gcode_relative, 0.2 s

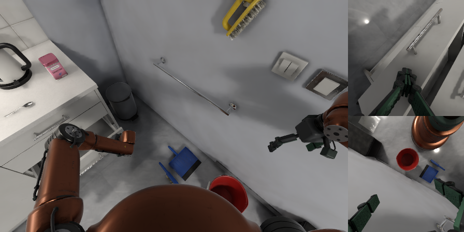R 372 -450 518, 0 1 -100, -1 100 1, 138. L 584 435 71, 11 69 -71, 13 70 70, 0. Camera 143 -2 1119, 54 -1 -84, -2 -100 0

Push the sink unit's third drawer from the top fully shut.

T2 G91 G1 X33.7 Y33.9 Z-0.2
